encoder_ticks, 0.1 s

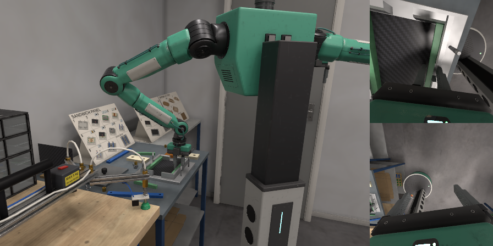R joints 110 111 -97 137 -86 103 -133, 285 -488 462, 0 0 -100, -35 -94 0, 110. L joints 50 54 -117 116 -148 56 53, 275 266 32, -1 0 -100, -57 -82 0, 26. Torso joints 921. Base. Camera -882 582 550, 93 -28 -24, -28 -96 2
3300,3313,944,3604,1068,3224,533,110,2614,2662,713,3372,366,2682,2656,26,921,0,0,2048

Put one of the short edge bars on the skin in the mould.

3300,3314,944,3605,1068,3223,533,110,2624,2674,716,3394,373,2695,2652,26,921,0,0,2048
